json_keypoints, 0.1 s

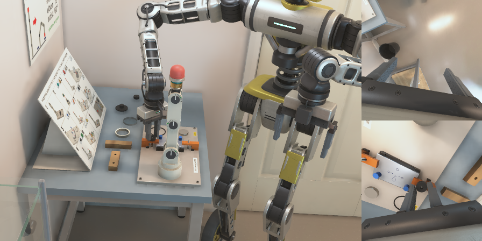R 361 -319 62, 0 0 -100, 96 -28 0, 26. L 528 235 353, 0 0 -100, 0 100 0, 110. Base. Camera 1469 452 936, -74 -44 -51, -55 83 8
{"right": {"points": [361.6, -318.9, 181.9, 339.2, -312.4, 61.9, 383.3, -325.4, 61.8]}, "left": {"points": [528.1, 234.9, 473.0, 528.1, 300.0, 353.0, 528.1, 170.0, 353.0]}, "base": [0.0, 0.0, 0.000]}

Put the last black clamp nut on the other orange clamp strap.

{"right": {"points": [361.9, -318.8, 182.0, 331.2, -309.7, 62.1, 391.9, -328.0, 61.9]}, "left": {"points": [528.0, 234.8, 473.1, 528.0, 299.8, 353.1, 528.0, 169.8, 353.2]}}
